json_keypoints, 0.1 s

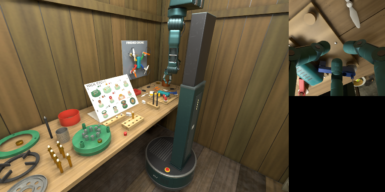R 255 -271 911, 0 0 -100, -90 -43 0, 24, tips 0 -20 153, 17 10 152, -17 10 153. Base. Camera -443 964 1352, 59 -70 -40, -76 -65 1
{"arm": {"points": [255.3, -272.0, 1031.0, 274.7, -262.0, 911.0, 235.5, -280.9, 911.0], "thumb": [0.0, -20.4, 152.7], "index": [17.3, 10.0, 152.5], "middle": [-17.2, 9.9, 152.7]}, "base": [0.0, 0.0, 0.000]}

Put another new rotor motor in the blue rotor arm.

{"arm": {"points": [260.9, -266.2, 1051.9, 280.3, -256.0, 931.9, 241.0, -275.4, 931.9], "thumb": [0.0, -20.7, 152.5], "index": [17.6, 9.8, 152.4], "middle": [-17.4, 9.7, 152.6]}}
